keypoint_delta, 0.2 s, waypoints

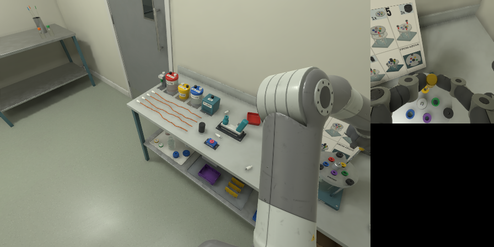R 713 574 443, 63 74 22, 42 -10 -90, 10, tips 0 -19 174, 30 98 175, 0 14 176, -30 98 175. Base. Camera 880, 0 72 70, 100 0 0

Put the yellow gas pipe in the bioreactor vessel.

R502507499502499495493502514t500533482i500500500m500454469r500500500 B500500500
